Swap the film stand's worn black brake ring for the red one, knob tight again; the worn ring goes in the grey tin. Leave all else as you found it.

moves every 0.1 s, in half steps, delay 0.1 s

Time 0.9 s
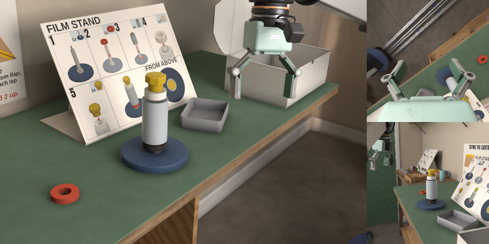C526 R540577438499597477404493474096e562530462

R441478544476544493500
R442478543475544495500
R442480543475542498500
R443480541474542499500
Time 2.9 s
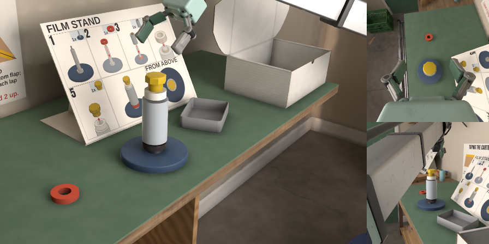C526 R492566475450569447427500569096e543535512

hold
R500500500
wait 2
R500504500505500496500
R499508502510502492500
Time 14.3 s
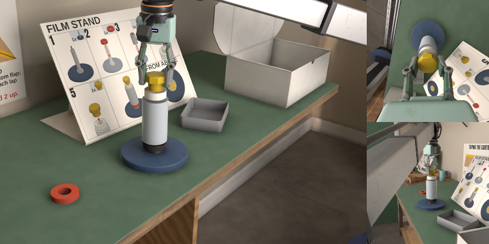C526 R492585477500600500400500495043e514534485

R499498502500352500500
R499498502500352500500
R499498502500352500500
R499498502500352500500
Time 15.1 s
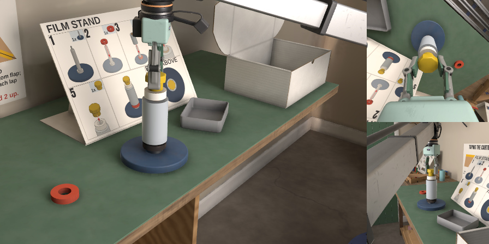C526 R492584477500600500505500400043e514534485

R499500502500352500500
R499500502500352500500
R500500500500350500500
R500500500500350500500
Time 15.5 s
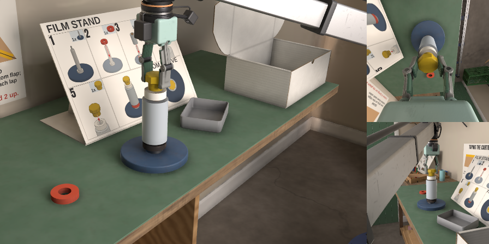C526 R492584477500600500577500436043e514534485

R500500500500352500500
R499500502500352500500
R499500502500352500500
R499500502500352500500
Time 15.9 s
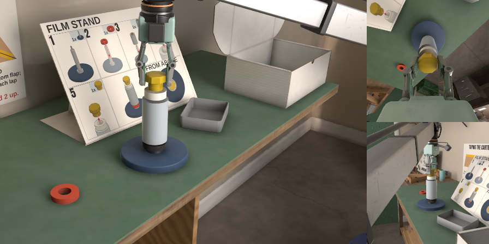C526 R492584477500600500599500515043e514534485

R500500500500352500500
R500500500500352500500
R500500500500356500500
R500500500500376500500
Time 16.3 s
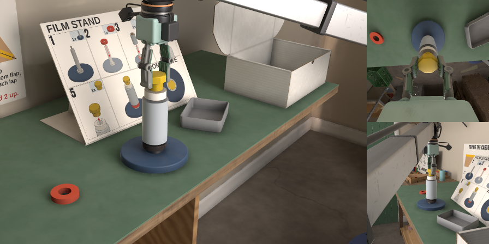C526 R492584477500600500546500589043e514534485

R499500502500402500500
R499500502500438500500
hold
hold
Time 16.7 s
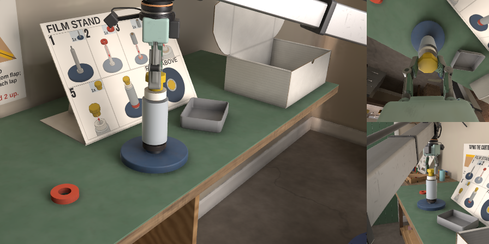C526 R492584477500600500497500600043e514534485

hold
hold
R500500500500508500515
R500500500500522500500
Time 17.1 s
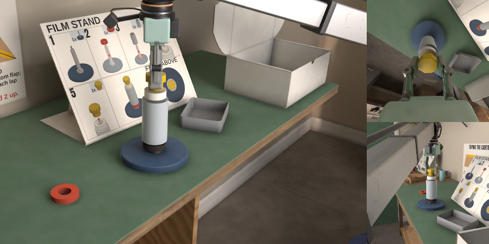C526 R492584477500600500493500600043e514534485

R500500500500556500500
R500500500500590500500
R500500500500620500500
R500500500500636500500
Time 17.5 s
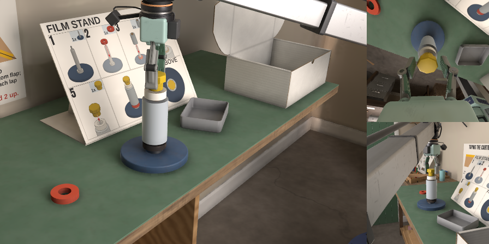C526 R491584477500600500526500597058e514534486

R500500500500644500500
R500500500500648500500
R500500500500648500500
R500500500500648500500
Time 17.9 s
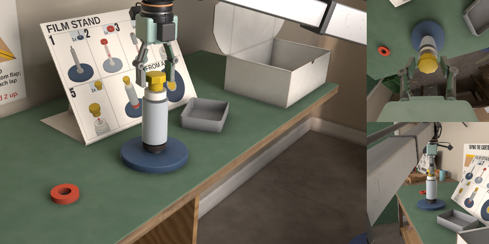C526 R491584477500600500588500548058e514534486

R500500500500648500500
R500500500500648500500
R500500500500648500500
R500500500500648500500
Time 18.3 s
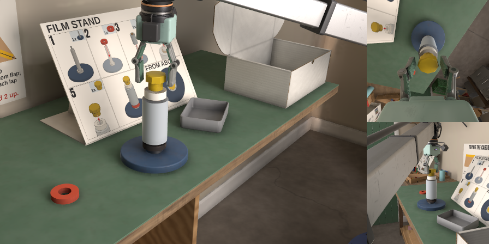C526 R491584477500600500594500467058e514534485

R500500500500648500500
R500500500500648500500
R500500500500648500500
R500500500500648500500
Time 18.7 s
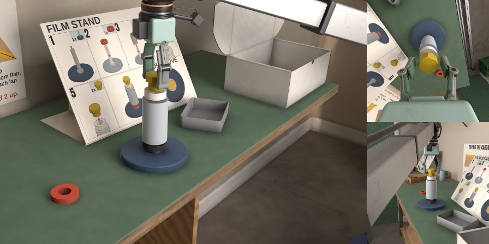C526 R491584477500600500539500408058e514534485

R500500500500648500500
R500500500500648500500
R500500500499648502500
R500500500499648502500
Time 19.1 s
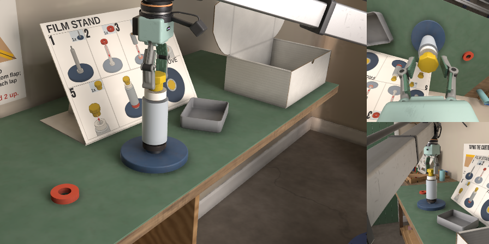C526 R491584477500600500457500410058e514534485

R500500500499648502500
R500500500498648499500
R500500500498648499500
R500500500500646500500
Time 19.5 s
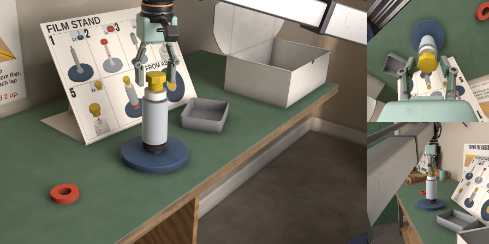C526 R491584477500600500404500471058e514534485

R500500500500640500500
R500500500500628500500
R500500500500604500500
R500500500500576500476
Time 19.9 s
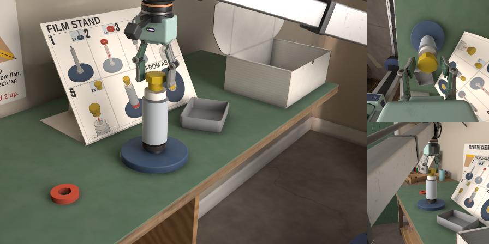C526 R491584477500600500415500552058e514534486

R500500500500540500500
R500498500500506500500
R500498500500468500500
R499498502500434500500
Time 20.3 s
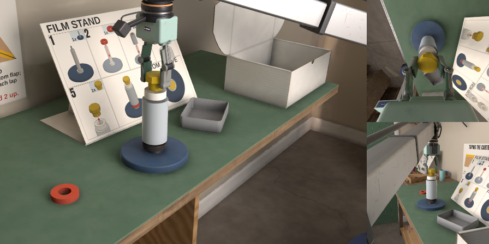C526 R492584477500600500424500564043e514534485

R500498500500400500500
R500498500500374500500
R500498500500360500500
R500498500500354500500
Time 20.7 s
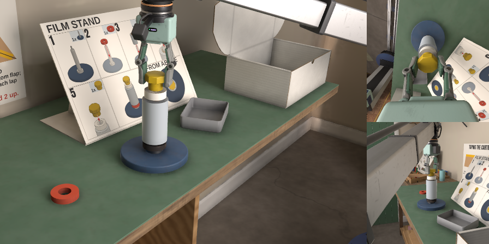C526 R492584477500600500401500514043e514534485

R499498502500352500500
R499498502500352500500
R499498502500352500500
R500498500500352500500
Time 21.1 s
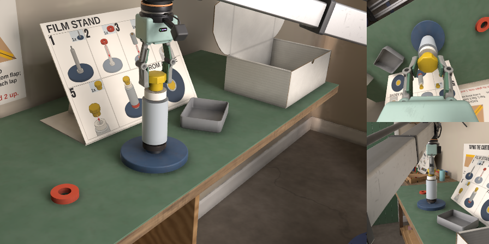C526 R492584477500600500430500429043e514534485

R500498500500352500500
R500500500500352500500
R499500502500352500500
R499500502500352500500
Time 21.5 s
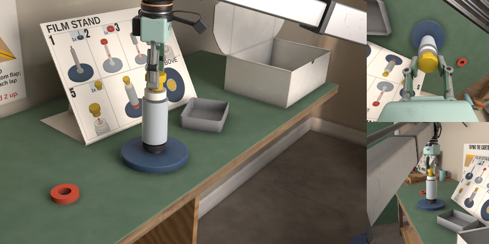C526 R492584477500600500506500400043e514534485

R499500502500352500500
R499500502500352500500
R500500500500352500500
R500500500500352500500
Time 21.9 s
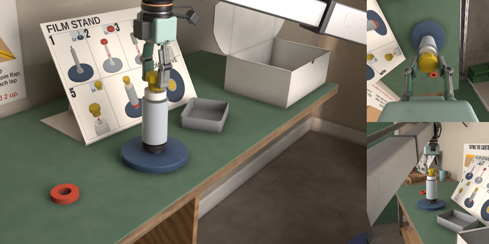C526 R492584477500600500571500430043e514534485

R499500502500352500500
R499500502500352500500
R499500502500352500500
R499500502500352500500
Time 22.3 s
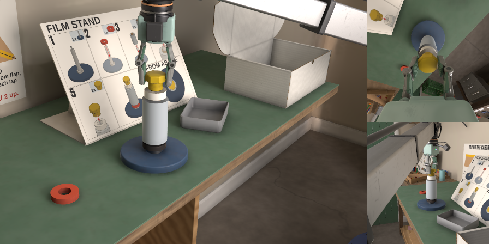C526 R492584477500600500600500506043e514534485

R499500502500352500500
R499500502500352500500
R499500502500352500500
R499500502500356500500
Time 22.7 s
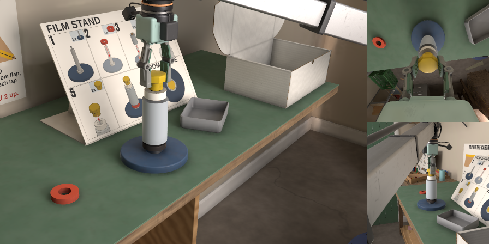C526 R492584477500600500563500578043e514534485

R499500502500376500500
R499500502500404500500
R499500502500440500500
hold
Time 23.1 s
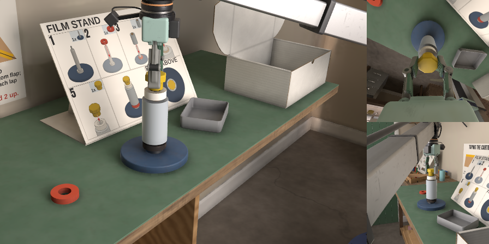C526 R492584477500600500501500600043e514534486

hold
hold
hold
R499500502500508500514
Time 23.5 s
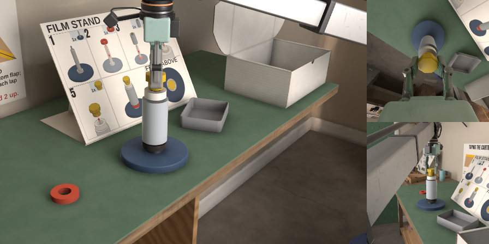C526 R492584477500600500492500600043e514534486

R499502502500522500500
R499502502500556500500
R500500500500592500500
R501500498500622500500
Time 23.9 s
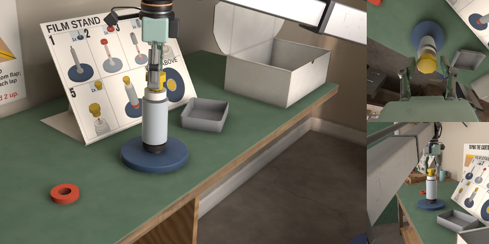C526 R491584477500600500509500600057e514534486

R501500498500638500500
R500500500500644500500
R500500500500648500500
R500500500500648500500
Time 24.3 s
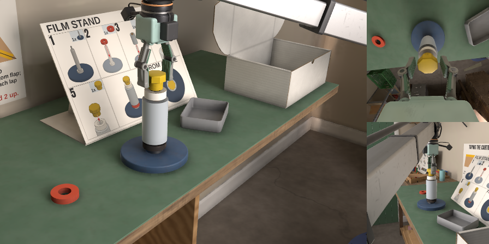C526 R491584477500600500576500565057e514534486

R500500500500648500500
R500500500500648500500
R500500500500648500500
R500500500500648500500
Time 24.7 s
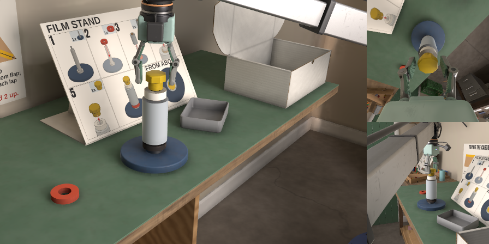C526 R492584477500600500599500487057e514534486

R500500500500648500500
R500500500498648499500
R500500500498648499500
R500500500500648500500
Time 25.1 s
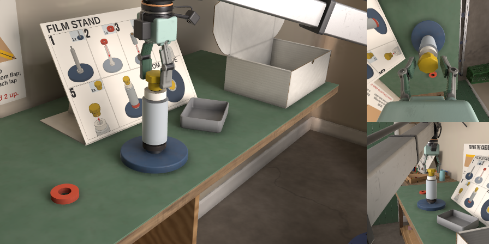C526 R492584477500600500548500412057e514534486

R500500500500648500500
R500500500500648500500
R500500500500648500500
R500500500500648500500
